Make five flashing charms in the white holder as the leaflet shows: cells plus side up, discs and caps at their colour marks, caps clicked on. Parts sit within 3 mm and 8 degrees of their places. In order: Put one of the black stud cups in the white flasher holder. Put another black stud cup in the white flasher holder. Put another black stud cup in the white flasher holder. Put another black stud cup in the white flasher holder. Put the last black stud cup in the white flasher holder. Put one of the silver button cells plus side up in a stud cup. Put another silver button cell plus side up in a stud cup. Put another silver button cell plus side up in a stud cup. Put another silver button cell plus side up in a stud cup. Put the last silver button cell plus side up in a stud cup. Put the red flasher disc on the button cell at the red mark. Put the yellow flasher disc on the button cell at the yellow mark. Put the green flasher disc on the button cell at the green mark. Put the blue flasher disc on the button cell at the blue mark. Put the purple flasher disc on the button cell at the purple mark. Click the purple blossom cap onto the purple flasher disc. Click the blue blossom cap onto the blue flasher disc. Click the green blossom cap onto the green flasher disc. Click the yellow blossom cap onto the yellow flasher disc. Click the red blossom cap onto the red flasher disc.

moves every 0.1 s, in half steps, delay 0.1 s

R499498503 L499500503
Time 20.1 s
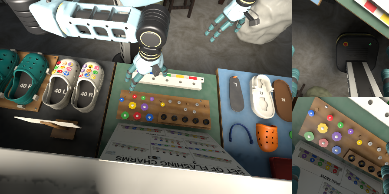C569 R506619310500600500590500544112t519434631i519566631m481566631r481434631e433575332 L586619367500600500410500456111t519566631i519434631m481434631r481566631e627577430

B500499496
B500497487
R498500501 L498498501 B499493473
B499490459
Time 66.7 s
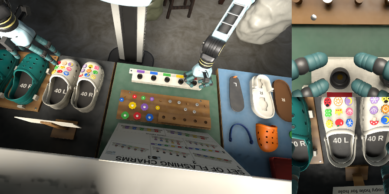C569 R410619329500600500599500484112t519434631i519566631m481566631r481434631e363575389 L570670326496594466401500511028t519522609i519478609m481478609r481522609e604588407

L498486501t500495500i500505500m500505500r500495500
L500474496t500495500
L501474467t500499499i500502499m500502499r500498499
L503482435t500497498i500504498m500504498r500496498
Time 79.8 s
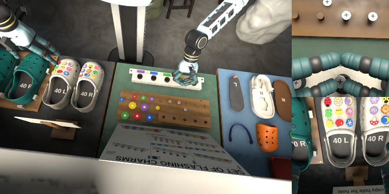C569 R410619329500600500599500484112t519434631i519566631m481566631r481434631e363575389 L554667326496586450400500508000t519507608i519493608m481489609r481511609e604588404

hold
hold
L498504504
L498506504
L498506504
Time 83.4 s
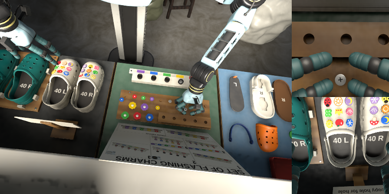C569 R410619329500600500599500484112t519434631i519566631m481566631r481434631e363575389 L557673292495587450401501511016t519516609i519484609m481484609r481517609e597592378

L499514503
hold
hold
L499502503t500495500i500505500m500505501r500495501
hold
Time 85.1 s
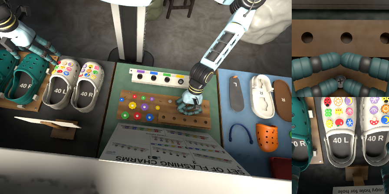C569 R410619329500600500599500484112t519434631i519566631m481566631r481434631e363575389 L557673292495587451401501511000t519507608i519493608m481489610r481511609e597593378

L480460533500506500500
L475472540500506500500
L472484547500506500500
L470492548500506500500
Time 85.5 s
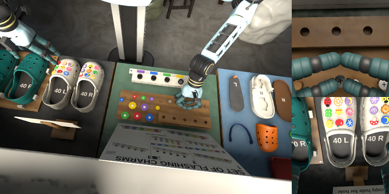C569 R410619329500600500599500484112t519434631i519566631m481566631r481434631e363575389 L554667297493587451401501514000t519507608i519493608m481489609r481511609e599591382

L470496551500506500500
L470498551500506500500
L470498551501506502500
L471498550500506500500
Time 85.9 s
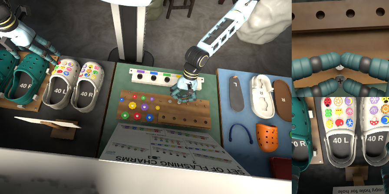C569 R410619329500600500599500484112t519434631i519566631m481566631r481434631e363575389 L549666305492587451401501517000t519507608i519493608m481489609r481511609e600591386

L471500550501506502500
L470500551500506500500
L470500551500506500500
L470498551500506500500
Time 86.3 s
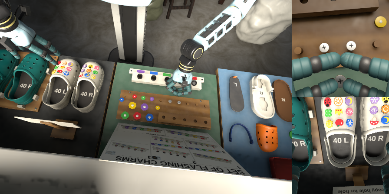C569 R410619329500600500599500484112t519434631i519566631m481566631r481434631e363575389 L544666314490587451402501521000t519507608i519493608m481489609r481511609e601591390

L470500551
L471500552501506502500
L470500551
L471502550500506500500
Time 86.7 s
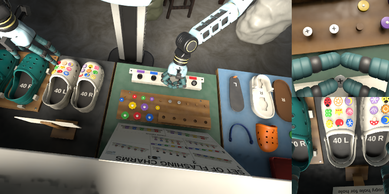C569 R410619329500600500599500484112t519434631i519566631m481566631r481434631e363575389 L539666323488587451403500524000t519507608i519493608m481489609r481511609e602591392

L476506542502506499500
L480510533
L489510521
hold
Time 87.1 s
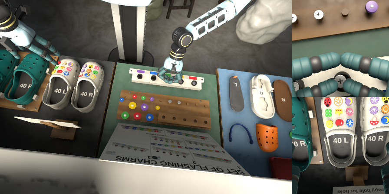C569 R410619329500600500599500484112t519434631i519566631m481566631r481434631e363575389 L535667329487587452404501527000t519507608i519493608m481489609r481511609e602591393

L499502505
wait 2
L501502502
L501506502
L501508502
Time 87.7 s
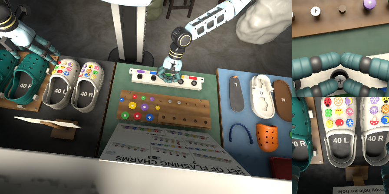C569 R410619329500600500599500484112t519434631i519566631m481566631r481434631e363575389 L534668330487587452404500527000t519507608i519493608m481489609r481511609e602591393

L501504502
hold
L499498503
hold
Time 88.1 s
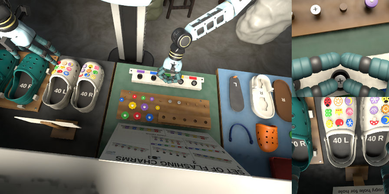C569 R410619329500600500599500484112t519434631i519566631m481566631r481434631e363575389 L535669330487587452404500527000t519507608i519493608m481489609r481511609e602591393

hold
Lt500502500i500498500m500501499r500499499
L499496503t500507500i500494500m500497499r500503499
Lt500509501i500491501m500494500r500505500
Lr500505500
hold
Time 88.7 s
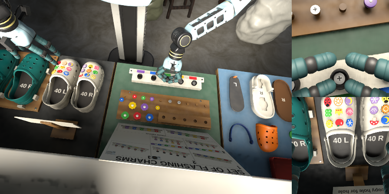C569 R410619329500600500599500484112t519434631i519566631m481566631r481434631e363575389 L534668330487587452404500527008t519513609i519488609m481487609r481513609e602591393

Li500498500r500502500
Lt500501500
L500496500
L500486500
L503476493
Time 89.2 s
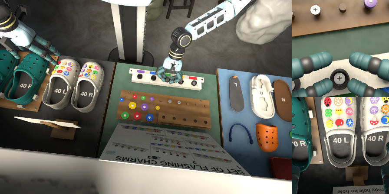C569 R410619329500600500599500484112t519434631i519566631m481566631r481434631e363575389 L534668330487587452404500527016t519517609i519484609m481483609r481516609e602591393

L518480464504496500500
L535488430511490498500
L546498402514486496500
L550500393517484497500
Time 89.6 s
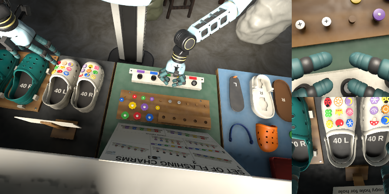C569 R410619329500600500599500484112t519434631i519566631m481566631r481434631e363575389 L538665323489589455403500524017t519517609i519484609m481483609r481517609e602591392

L550504393514484496500
L547508400514484496500e471500429
L537520422512486497500
L526528447510490497500
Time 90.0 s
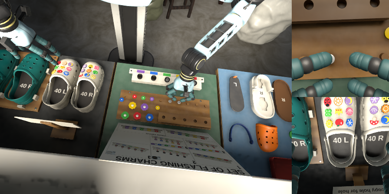C569 R410619329500600500599500484112t519434631i519566631m481566631r481434631e363575389 L547667305494593463401500515017t519517609i519484609m481483609r481517609e598592381

L515524475
hold
hold
hold
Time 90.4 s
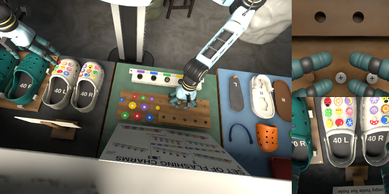C569 R410619329500600500599500484112t519434631i519566631m481566631r481434631e363575389 L549671300496594467401500512017t519517609i519484609m481483609r481517609e595592375

hold
L498508501
L498514501
L498520501
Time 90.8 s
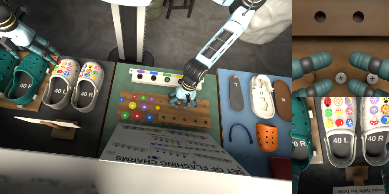C569 R410619329500600500599500484112t519434631i519566631m481566631r481434631e363575389 L549671300497594466401501512017t519517609i519484609m481483609r481517609e595592375

L498520501500498500500
hold
L499506503
hold
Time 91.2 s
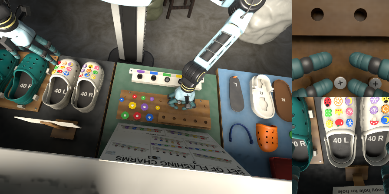C569 R410619329500600500599500484112t519434631i519566631m481566631r481434631e363575389 L549675300497594466401500511017t519517609i519484609m481483609r481517609e594593374

hold
hold
Lt500495500i500505500m500505500r500495500
L498500501
Lt500495500i500505500m500505500r500495500
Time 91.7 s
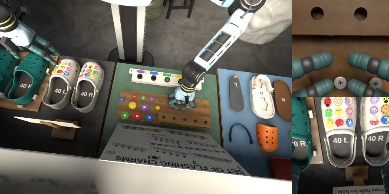C569 R410619329500600500599500484112t519434631i519566631m481566631r481434631e363575389 L549675300497594466401500511012t519514609i519486609m481485610r481515609e594593374

Lt500495500i500505500m500505500r500495500
Lt500495500i500505500m500500499r500500499
Lt500495500i500505500r500501500
Lm500501500r500499500
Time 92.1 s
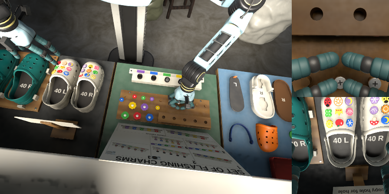C569 R410619329500600500599500484112t519434631i519566631m481566631r481434631e363575389 L549675300497594466401500511000t519508609i519492609m481489609r481511609e594593374

Lt500499499i500502498m500504499r500496499
hold
L501498502t500499499i500502498m500505499r500496499
L499484503t500499499r500496498
L498468504m500504498
